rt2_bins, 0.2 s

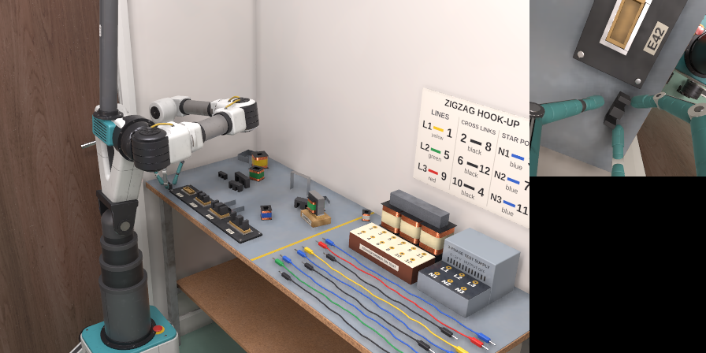R 295 224 819, 0 0 -100, -100 5 0, 37, tips 0 -26 201, 22 13 199, -21 12 199. Base. Camera -622 -1761 1837, 51 75 -42, 82 -57 0

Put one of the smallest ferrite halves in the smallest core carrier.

0 128 128 127 128 128 128 212 128 131 129 126 126 128 130 126 128 128 128 128
